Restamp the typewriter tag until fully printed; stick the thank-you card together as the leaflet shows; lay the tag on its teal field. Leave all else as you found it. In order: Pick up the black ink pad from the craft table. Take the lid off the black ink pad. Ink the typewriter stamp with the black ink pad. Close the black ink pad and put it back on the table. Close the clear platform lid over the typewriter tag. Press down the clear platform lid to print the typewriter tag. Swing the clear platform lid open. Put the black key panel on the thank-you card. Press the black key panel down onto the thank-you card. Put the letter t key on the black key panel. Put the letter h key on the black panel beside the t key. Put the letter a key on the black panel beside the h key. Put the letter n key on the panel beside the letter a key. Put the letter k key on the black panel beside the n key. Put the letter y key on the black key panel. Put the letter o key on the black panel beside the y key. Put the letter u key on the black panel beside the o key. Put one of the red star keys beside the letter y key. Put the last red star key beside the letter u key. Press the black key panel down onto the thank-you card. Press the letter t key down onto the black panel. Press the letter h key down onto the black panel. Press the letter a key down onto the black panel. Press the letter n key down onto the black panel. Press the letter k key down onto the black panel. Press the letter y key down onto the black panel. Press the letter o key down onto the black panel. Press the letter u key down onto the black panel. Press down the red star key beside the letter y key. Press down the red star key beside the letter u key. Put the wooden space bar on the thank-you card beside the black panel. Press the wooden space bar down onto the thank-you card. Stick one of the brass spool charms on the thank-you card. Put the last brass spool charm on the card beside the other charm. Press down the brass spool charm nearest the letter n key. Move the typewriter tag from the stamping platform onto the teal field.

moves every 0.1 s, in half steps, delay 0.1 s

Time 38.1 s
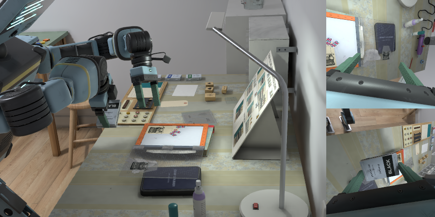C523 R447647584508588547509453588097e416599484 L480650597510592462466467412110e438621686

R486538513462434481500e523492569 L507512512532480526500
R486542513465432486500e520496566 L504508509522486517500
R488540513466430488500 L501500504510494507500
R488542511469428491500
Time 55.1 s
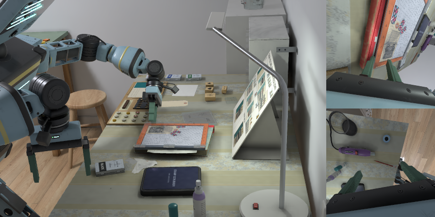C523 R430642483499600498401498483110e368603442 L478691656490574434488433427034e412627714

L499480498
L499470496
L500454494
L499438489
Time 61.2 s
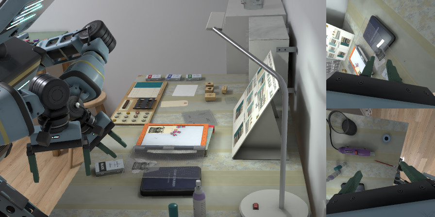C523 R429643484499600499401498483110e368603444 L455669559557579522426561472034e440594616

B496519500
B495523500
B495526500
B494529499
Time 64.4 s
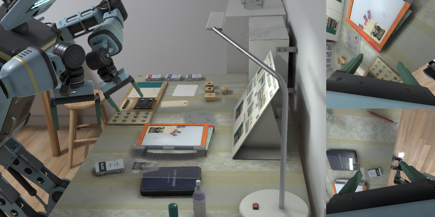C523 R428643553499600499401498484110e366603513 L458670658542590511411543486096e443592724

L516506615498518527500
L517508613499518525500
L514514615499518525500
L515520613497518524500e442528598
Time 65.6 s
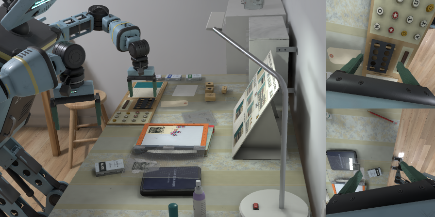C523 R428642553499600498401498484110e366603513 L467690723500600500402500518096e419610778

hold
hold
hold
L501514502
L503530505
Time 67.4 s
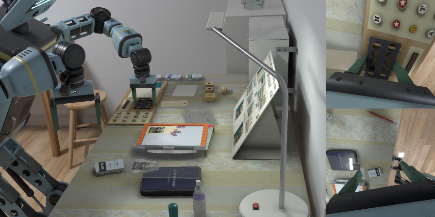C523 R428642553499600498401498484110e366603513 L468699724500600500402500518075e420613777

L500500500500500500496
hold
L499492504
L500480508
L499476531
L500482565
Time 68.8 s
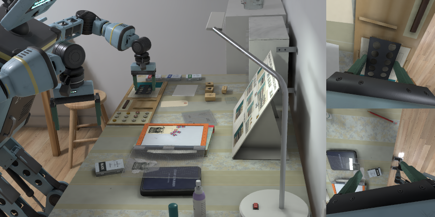C523 R428642554499600498401498484110e366603513 L467696761500600500402500518075e400617791

hold
L500500500
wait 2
L497506503
L496512507
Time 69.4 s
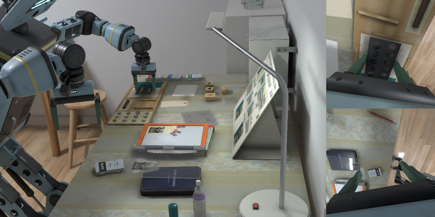C523 R428642553499600498401498484110e366603513 L468697762500600500402500518075e400617791

L496516505
L499514502
L500510500
L500506500
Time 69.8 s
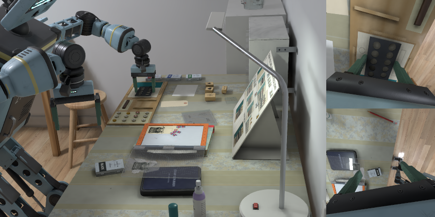C523 R428642553499600498401498484110e366603513 L467700763500600500402500518075e400618791

L500504500
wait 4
L500500500500500500500
hold
hold
hold
L500500500500500500510
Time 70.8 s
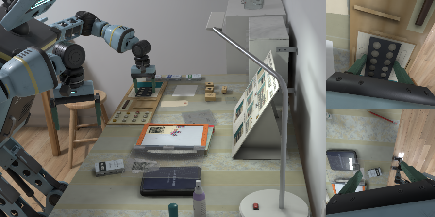C523 R428642553499600498401498484110e366603513 L467700763501600500402501518075e399618791

L500500500500500500509
hold
hold
L498496499
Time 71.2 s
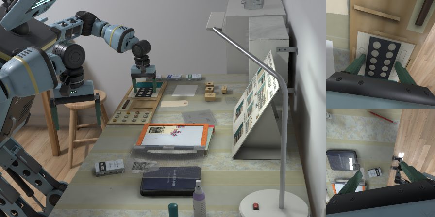C523 R428642553499600498401498484110e366603513 L467700763501600500402501518084e399618791

L496486501499500502500
L484482504
L467488505
L454494507
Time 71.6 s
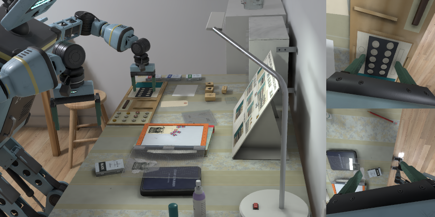C523 R428642553499600498401498484110e366603513 L466698764500600500402500518084e397618792

L454500507
L465504506
L482510503
L496514501
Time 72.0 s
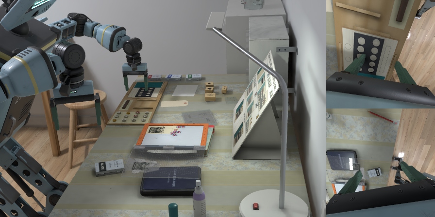C523 R428642553499600498401498484110e366603513 L456698765500600500402500518084e388620795

L500512500
L500506500
L500504500
L500506500
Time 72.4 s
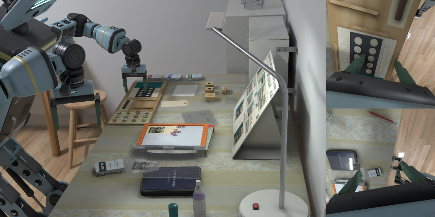C523 R428642553499600498401498484110e366603513 L456700765500600500402500518084e388620795

hold
hold
L500496500
L498490499
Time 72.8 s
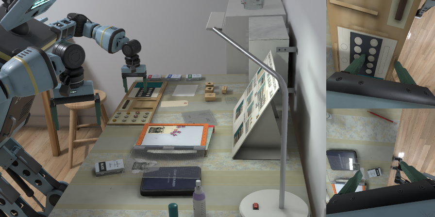C523 R428642553499600498401498484110e366603513 L456700765501600500402501518084e388620795

L500490500
hold
hold
hold
L499486489500500500460
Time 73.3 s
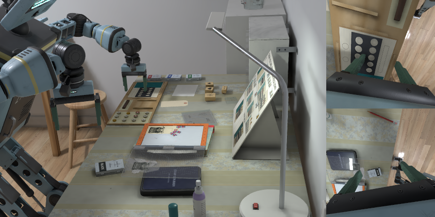C523 R428642553499600498401498484110e366603513 L456698765500600500402500518084e388620795

L496474472500500500460
L494476436500500500460
L491486402500500500463
L488494384
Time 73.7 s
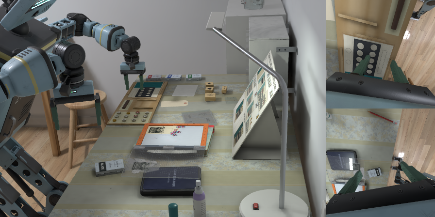C523 R428642554499600498401498484110e366603513 L455694758500600500402500518051e389619795

L489498382e571484471
L488500384500500500500e578478462
L488498384
L488500384
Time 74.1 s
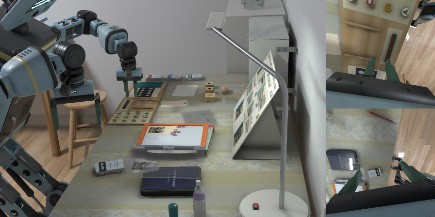C523 R428642553499600498401498484110e366603513 L453694732500600500402500518029e404616789

L488502384
L488502384e584490427
L490504391e577492422
L493508419500500500500e556498437
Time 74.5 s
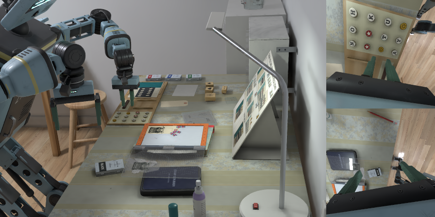C523 R428642553499600498401498484110e366603513 L450694706500600500402500518029e423614775

L494512450e533504458
L498508479e513504483
Le502502499
hold
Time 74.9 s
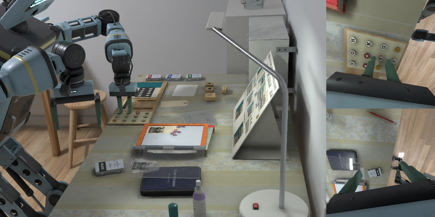C523 R428642553499600498401498484110e366603513 L448696694500600500402500518029e432614764

hold
hold
hold
hold
L500512500
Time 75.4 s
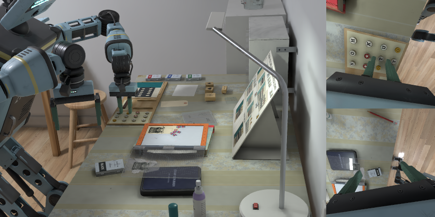C523 R428642553499600498401498484110e366603513 L448696694500600500402500518029e432614765

L499522502
L499520502
L500512500
L500506500
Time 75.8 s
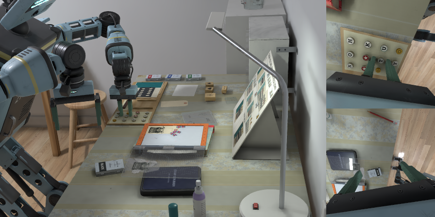C523 R428642553499600498401498484110e366603513 L448700694500600500402500518029e432616764

hold
hold
L500500500500500500471
hold
hold
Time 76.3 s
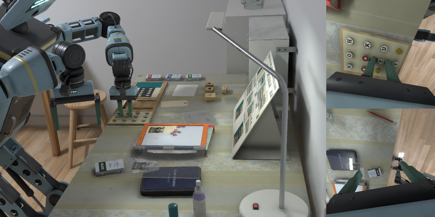C523 R428642553499600498401498484110e366603513 L448700694500600500402500518023e432616764

hold
L502498501
L504484507
L508472521
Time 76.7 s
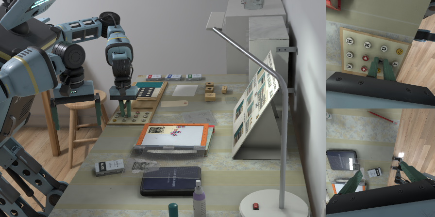C523 R428642553499600498401498484110e366603513 L449700694500600500402500518015e432616764

L519474558502500499500e468482539
L529484594506500500500
L535492610506500500500
L536496613506500500500
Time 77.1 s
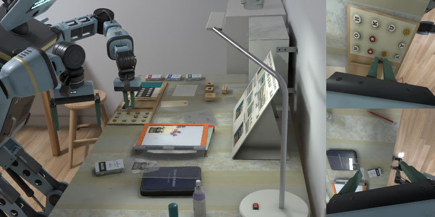C523 R428642553499600499401498484110e366603513 L453695709500600503402500518015e425613773

L536498613509500498500
L536500611509500498500e451498540
L535500610507500498500
L536500613507500498500
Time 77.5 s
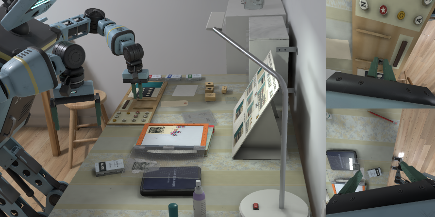C523 R428643553499600499401498484110e366604513 L462694734501600508402500518015e413614783

L536502611507500498500
L536502611509500498500
L536504611509500498500
L536506606e492498506
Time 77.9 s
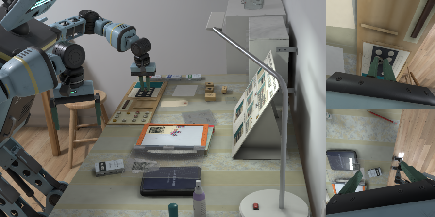C523 R428642553499600498401499484110e366604513 L469694759502599513402500518015e404616788

L525512578504500499500
L516514544
L507512519
hold
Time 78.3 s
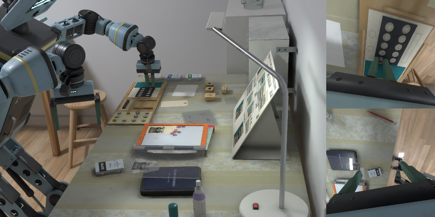C523 R428642553499600498401498484110e366603513 L474697774502599516402499518015e403616789

hold
hold
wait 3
L498506501
L497510503
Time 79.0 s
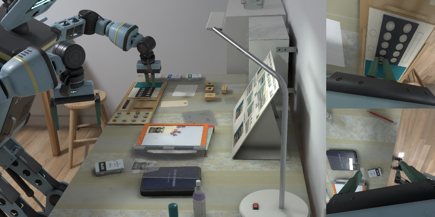C523 R428642553499600498401498484110e366603513 L474697774503599516402500518015e404617789

L499510504
L500506500
hold
L501502498498500499500
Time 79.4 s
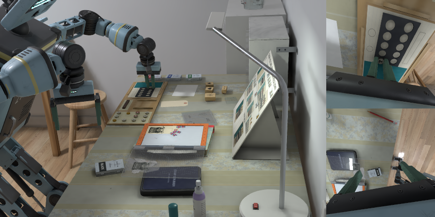C523 R428642553499600498401498484110e366603513 L474699774502599516402500518015e404617789

L501502498491500502500
L500502500484500504500
L500504500480500503500
L500502500480500503500
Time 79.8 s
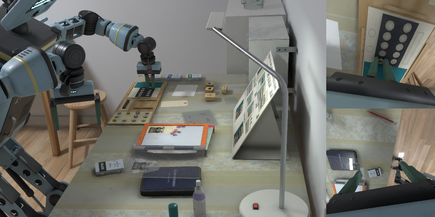C523 R428642553499600498401498484110e366603513 L474699774501600508402500518015e403617789

hold
L500502500496500501500
hold
L500502500500500500500
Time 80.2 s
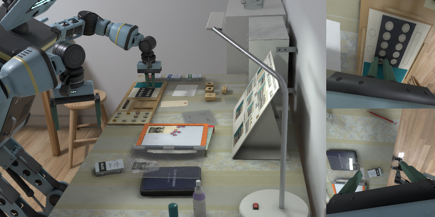C523 R428642553499600498401498484110e366603513 L474699774500600500402500518015e403618789

hold
hold
L500502500500500500514
hold
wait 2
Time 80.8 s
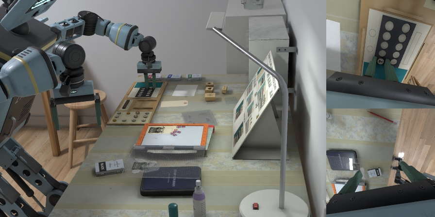C523 R428642553499600498401498484110e366603513 L474700774500600500402500518030e402618789

L500496500
L500490500
L500482494
L499476481
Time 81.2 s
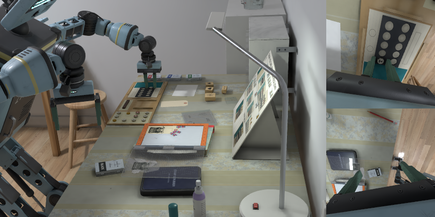C523 R428642553499600498401498484110e366603513 L474699774500600500402500518029e402618790

L496476449
L494482407
L492490377e535488481
L492496371e548484472
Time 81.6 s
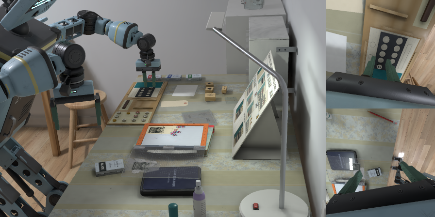C523 R428642554499600498401498484110e366603513 L473694763500600500402500518029e403617789

L491498372e557486462
L489500372e558488459
L490500370500500500500
L491500372
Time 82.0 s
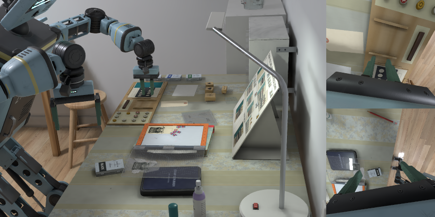C523 R428642553499600498401498484110e366603513 L471693734500600500402500518029e415613781

L493500373e568492430
L491502372e566492423
L491502372e565498415
L491502372e560502407
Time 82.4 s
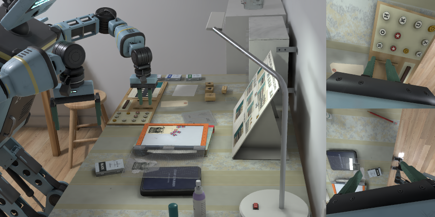C523 R428642553499600498401498484110e366603513 L469694705500600501402500518029e430612766

L492506393e547502416
L496512428
L498514464
L500506487
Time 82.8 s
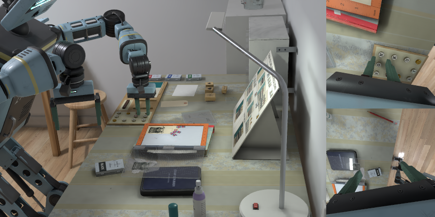C523 R428642553499600498401499484110e366603513 L468695682500600500402500518029e440612749

hold
hold
hold
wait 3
L499512502
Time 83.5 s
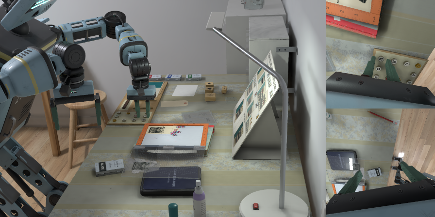C523 R428642553499600498401498484110e366603513 L468696681500600500402500518029e441613748

L499522502
L498520499
L500512500
hold
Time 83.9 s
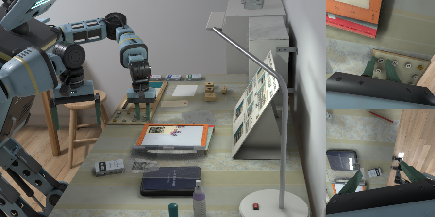C523 R428642553499600498401498484110e366604513 L467699681500600500402500518029e441615748

hold
hold
L500500500500500500471
hold
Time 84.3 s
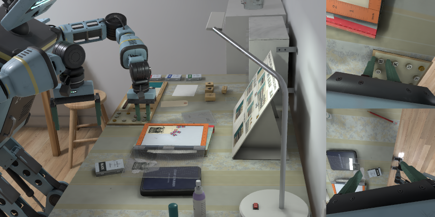C523 R428642553499600498401498484110e366603513 L467700681500600500402500518029e441615748

hold
hold
L501492504
L500476513
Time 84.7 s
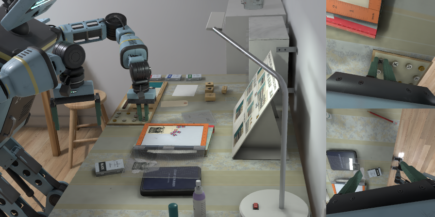C523 R428642553499600498401498484110e366603513 L467700681500600500402500518016e441615748

L502470542502500499500
L506478587504500499500e467482561
L506490614506500500500e454484578
L508494621506500500500e451496575
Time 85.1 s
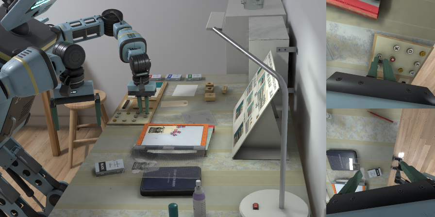C523 R428642553499600499401498484110e366603513 L468695694501600502402500518015e437612756

L508498623508500500500e448500570
L506500621508500500500e445502565
L509498619507500498500e442502562
L508502623507500498500e442506556
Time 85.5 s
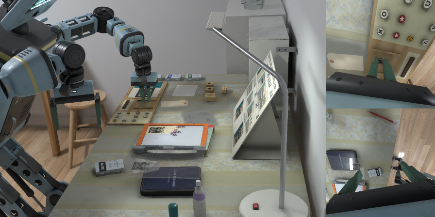C523 R428642553499600498401499484110e366604513 L470694721501600507402500518015e425612772

L508502621507500498500e444512548
L508500621507500498500e448510541
L508502621506500500500e450506537
L508504621506500500500e452516530
